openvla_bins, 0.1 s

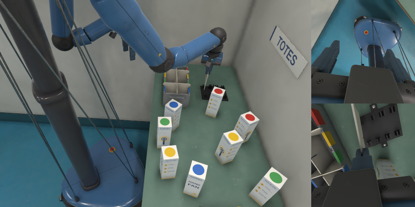R 277 -171 1085, 3 55 83, 97 18 -16, 2. L -148 -279 1143, -3 71 70, 45 64 -63, 94. Base. Camera 806, 3 -71 -70

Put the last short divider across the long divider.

119 120 122 128 144 143 0 128 128 128 128 128 128 255 128 128 128
